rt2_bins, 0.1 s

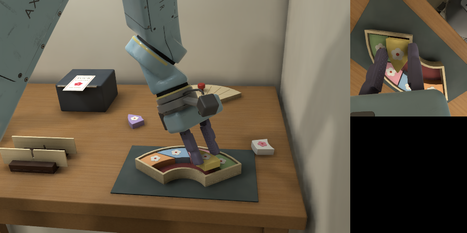R 407 -226 56, -30 -37 -88, -79 61 1, 31. Camera -90 -276 403, 87 15 -47, 15 -99 -5

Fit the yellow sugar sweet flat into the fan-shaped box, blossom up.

0 128 128 128 128 128 131 156
